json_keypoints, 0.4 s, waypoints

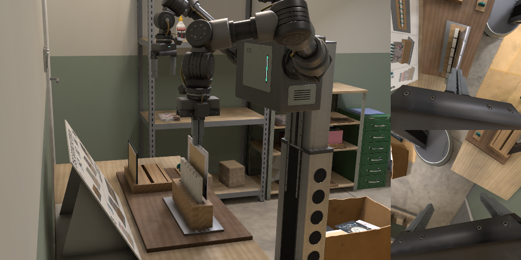R 431 -219 336, 0 0 -100, 82 57 0, 110. L 547 419 231, 0 0 -100, -99 10 0, 2. Base. Camera 1042 1605 578, -37 -90 -24, -93 38 1
{"right": {"points": [430.8, -218.9, 456.1, 377.6, -256.4, 336.1, 484.3, -182.0, 336.1]}, "left": {"points": [547.4, 419.4, 350.7, 536.6, 420.4, 230.7, 558.0, 418.2, 230.7]}, "base": [0.0, 0.0, 0.000]}

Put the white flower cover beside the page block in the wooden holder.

{"right": {"points": [430.7, -218.9, 456.1, 377.6, -256.4, 336.2, 484.2, -182.0, 336.1]}, "left": {"points": [555.7, 418.1, 348.5, 545.6, 419.0, 228.5, 565.5, 417.0, 228.5]}, "base": [-0.1, 0.0, 0.000]}
